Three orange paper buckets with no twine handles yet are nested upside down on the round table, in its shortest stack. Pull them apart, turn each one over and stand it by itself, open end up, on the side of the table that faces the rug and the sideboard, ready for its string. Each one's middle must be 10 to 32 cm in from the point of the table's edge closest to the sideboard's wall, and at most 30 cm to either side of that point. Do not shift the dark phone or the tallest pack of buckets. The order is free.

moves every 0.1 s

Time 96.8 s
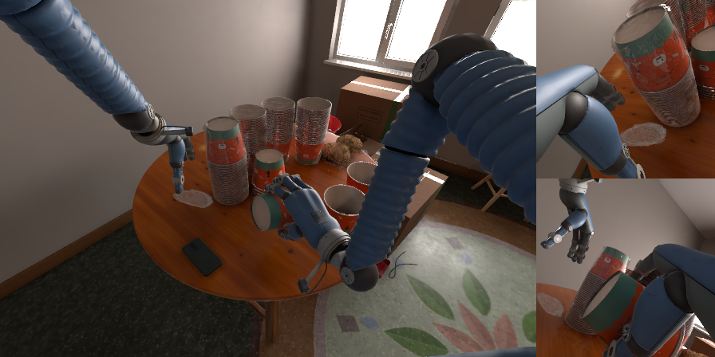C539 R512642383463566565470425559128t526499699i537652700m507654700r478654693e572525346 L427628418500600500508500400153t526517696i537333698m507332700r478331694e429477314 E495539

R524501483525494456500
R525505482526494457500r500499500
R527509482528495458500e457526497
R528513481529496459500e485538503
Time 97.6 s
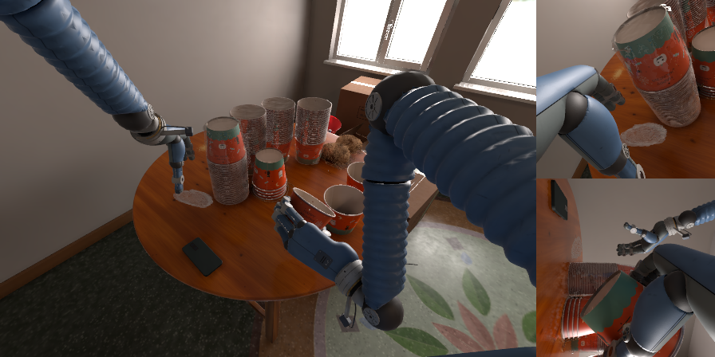C539 R530646374502531595410460515127t527500698i537652700m507654700r478654693e562541347 L427628418500600500508500400153t526517696i537333698m507332700r478331694e429477314 E495539

R522521488522498473500e565551501
R522528488524498472500t499504501r500499500e558558496
R520541490523499472500m500498500e540566491
R516551492521499475500e527568487 L500498499
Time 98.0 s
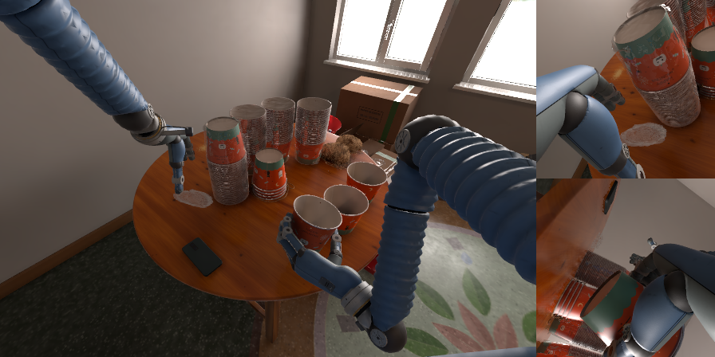C539 R538655370507498600401492507126t527500699i537651700m507653700r478653693e581561347 L427628418500600500508500400153t526517696i537333698m507332700r478331694e428477314 E495539

R509551495514500482500m500499500r500498500e526559485
R503541497507500490500e531543485
R501527498e530524489
R500516498t500503500e523509494
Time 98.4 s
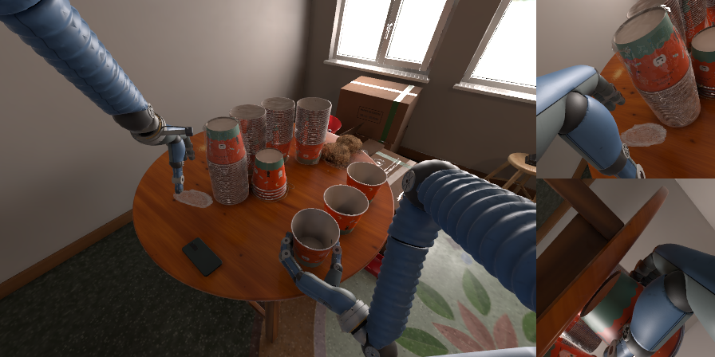C539 R540670369506482598401507508125t527501699i537651700m507653700r478652693e589581341 L427628418500600500508500400153t526517696i537333698m507332700r478331694e428477314 E495539

Rt500501500i500499500r500499500e514500498
Rt500499500i500501500m500501500r500501500
Rt500497500i500503500m500503500r500503500
Rt500496500i500504500m500504500r500505500
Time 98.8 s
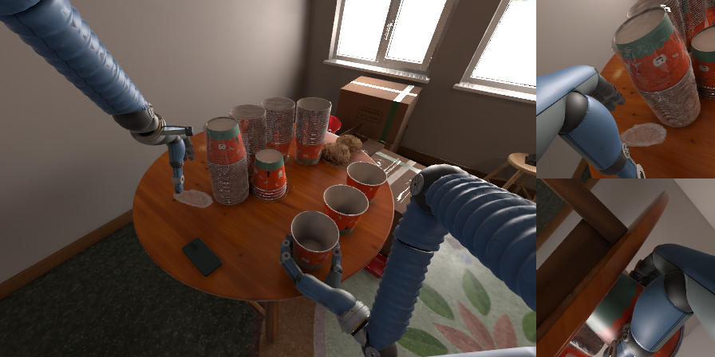C539 R540672369506484599401508507127t527499699i537652700m507653700r478653693e593582340 L427628418500600500508500400153t526517696i537333698m507332700r478331694e428477314 E495539

Rt500495500i500505500m500505500r500506500
Rt500488499i500510500m500512500r500513500
Rt500488498i500510499
Rt500491498i500508499
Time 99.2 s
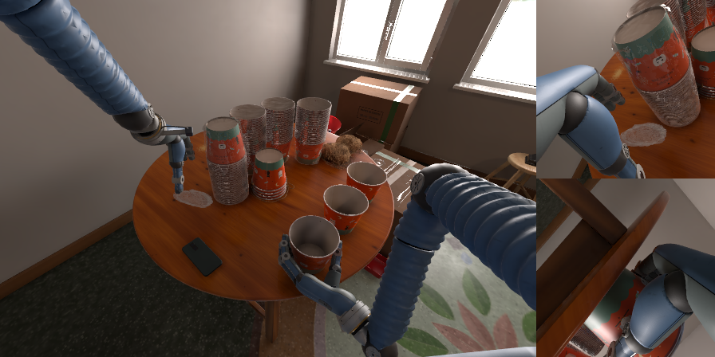C539 R540672369505485599401508507148t526488698i537662700m507664700r478665694e593581340 L427628418500600500508500400153t526517696i537333698m507332700r478331694e428477314 E495539

Rr500502500
hold
hold
hold
hold
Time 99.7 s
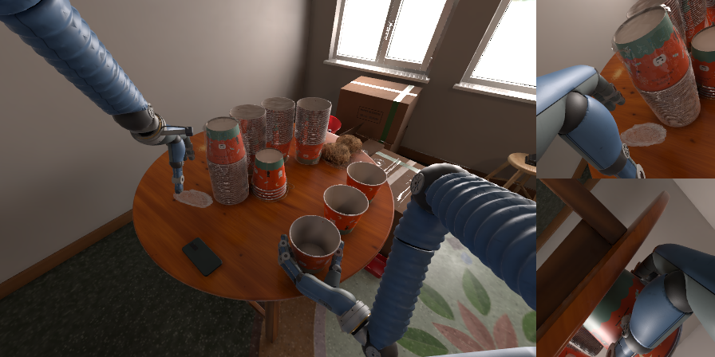C539 R540672369505485599401508507154t526483696i537666699m507667700r478669693e593581340 L427628418500600500508500400153t526517696i537333698m507332700r478331694e428477314 E495539

R499497480e519509493
R498495460e538518485
R498489438497500501500e558526474
R497481429495499504500e569526466
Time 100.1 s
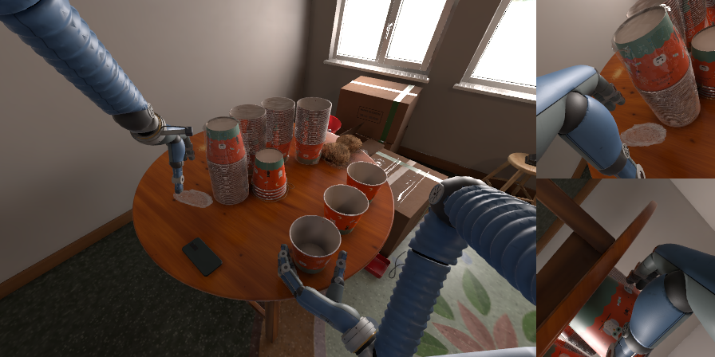C539 R539670355507487599401507508154t526483696i537666699m507667700r478669693e603586336 L427628418500600500508500400153t526517696i537333698m507332700r478331694e428477314 E495539

R497469429490498509500e566514468
R497460434485498513500e553500477
R497457446483498515500e547490481
R496460458484498515500e549489477
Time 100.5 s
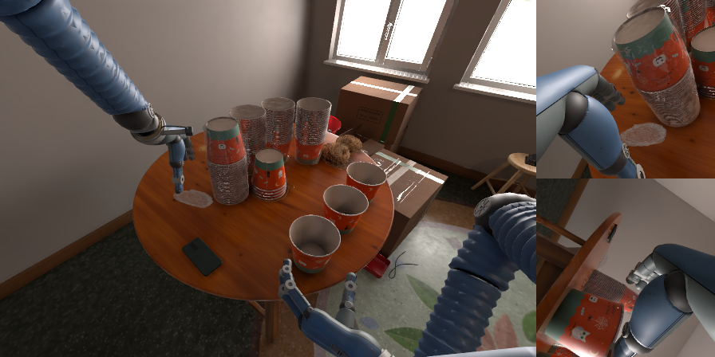C539 R538659334506507600400494507154t526483696i537666699m507667700r478669693e623590327 L427628419500600500508500400153t526517696i537333698m507332700r478331694e428477314 E495539

R497472475490499511500e539493480
R499485487
hold
hold
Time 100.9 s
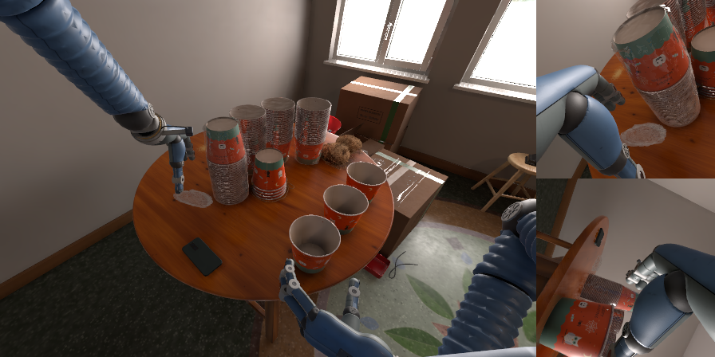C539 R538654330505515599401488507154t526483696i537666699m507667700r478669693e632588322 L427628419500600500508500400153t526517696i537333698m507332700r478331694e428478315 E495539

hold
hold
hold
hold
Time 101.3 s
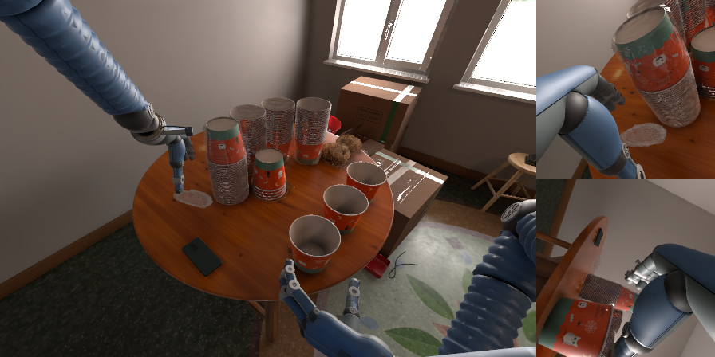C539 R538654330505514599401487507154t526483696i537666699m507667700r478669693e632589322 L427628419500600500508500400153t526517696i537333698m507332700r478331694e428477314 E495539

hold
hold
hold
hold
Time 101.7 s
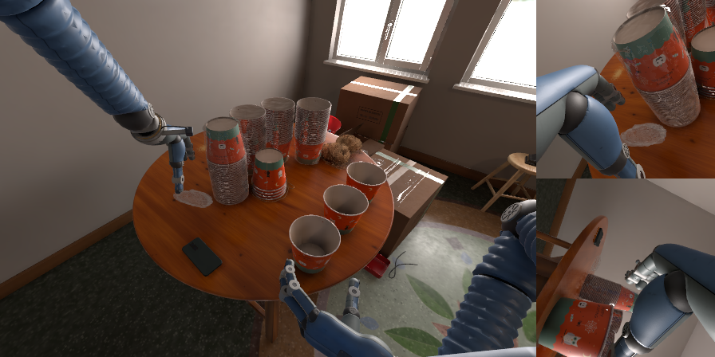C539 R538654330505514599401487507154t526483696i537666699m507667700r478669693e632589322 L427628419500600500508500400153t526517696i537333698m507332700r478331694e428477314 E495539

hold
